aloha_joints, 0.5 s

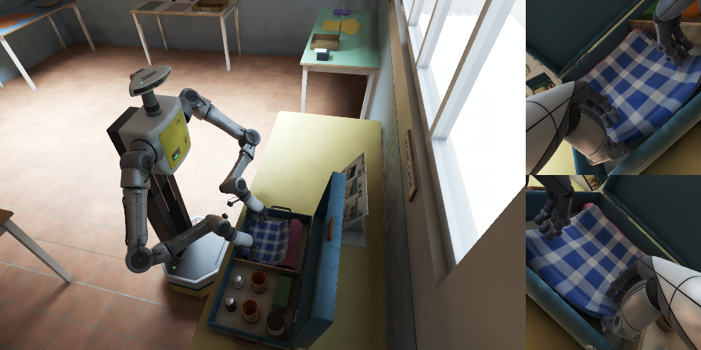R joints 15 55 -46 122 22 -65 52, 523 -275 51, -7 -1 -100, 98 19 -7, 31, tips 15 27 134, 25 74 135, 6 74 135, -11 75 131. L joints 52 16 -84 103 18 -86 91, 520 -96 52, -7 2 -100, -99 15 7, 31, tips 15 -27 134, 25 -74 135, 6 -74 135, -12 -75 131. Torso joints 832. Base. Camera 856 -967 1326, -22 67 -71, 96 26 -5
[0.901, 0.287, -1.468, 1.798, 0.311, -1.505, 1.588, 0.30, 0.015, -0.027, 0.134, 0.025, -0.074, 0.135, 0.006, -0.074, 0.135, -0.012, -0.075, 0.131, 0.261, 0.956, -0.807, 2.123, 0.377, -1.127, 0.900, 0.30, 0.015, 0.027, 0.134, 0.025, 0.074, 0.135, 0.006, 0.074, 0.135, -0.011, 0.075, 0.131, 0.832, 0.000, 0.000, 0.000]

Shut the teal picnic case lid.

[0.965, 0.311, -1.423, 1.989, 0.332, -1.679, 1.623, 0.35, 0.015, -0.024, 0.134, 0.025, -0.077, 0.135, 0.006, -0.077, 0.135, -0.012, -0.077, 0.131, 0.259, 1.052, -0.732, 2.322, 0.411, -1.223, 0.957, 0.35, 0.015, 0.025, 0.134, 0.025, 0.077, 0.135, 0.006, 0.077, 0.135, -0.011, 0.077, 0.131, 0.831, 0.000, 0.000, 0.000]
